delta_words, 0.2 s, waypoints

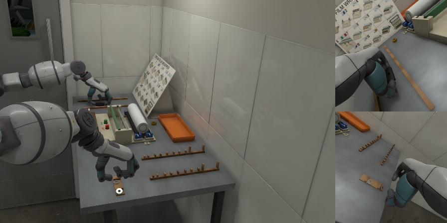R -134 606 828, 0 100 -1, 95 0 30, 19, tips 24 31 133, 25 86 135, 9 54 93. L -364 675 1644, 0 100 -1, -99 0 -13, 30, tips 24 -23 135, 24 -93 136, 9 -54 92. Base. Camera 1476, 2 39 92, 100 -5 0

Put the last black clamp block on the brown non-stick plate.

R right 0 open 1t500500500i500500500m500500500 L close 17t500486498i502514496m500501496 B500500500
